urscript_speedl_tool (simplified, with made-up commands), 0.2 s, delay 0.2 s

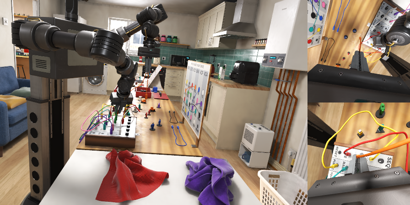R -165 332 1104, -23 86 45, 90 0 45, 9. L -23 99 1136, 2 100 -9, -96 0 -28, 3. Base. Camera 1215, 2 23 97, 100 -10 0

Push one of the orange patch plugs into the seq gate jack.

right: speedl(in_tool([-0.018, 0.001, 0.028, 0.00, 0.00, 0.00]), a=5)
right: rq_move(255)
left: speedl(in_tool([0.000, 0.000, 0.000, 0.00, 0.00, 0.00]), a=5)
left: rq_move(255)
set_base([0.000, 0.000, 0.00])
